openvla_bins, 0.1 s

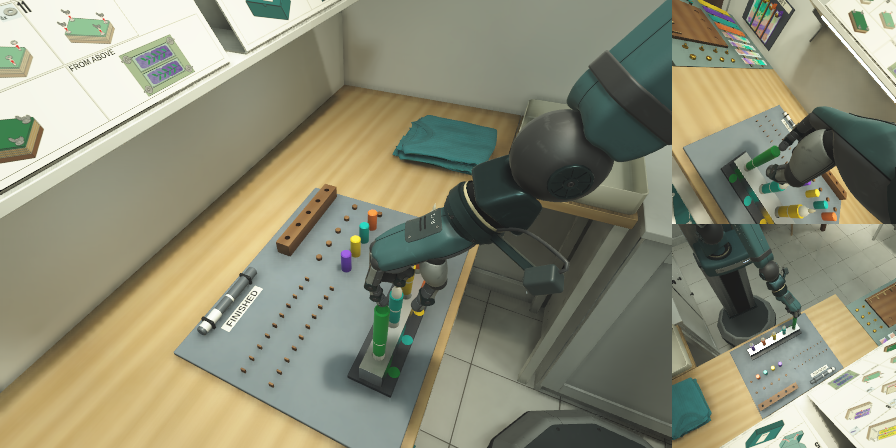R 78 93 472, 2 73 68, -98 -10 14, 15, tips 15 26 125, 15 68 125, 6 43 74. Camera 1383, -4 -73 -68

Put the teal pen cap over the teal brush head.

126 120 137 127 134 132 52 128 128 128 128 128 128 128 128 128
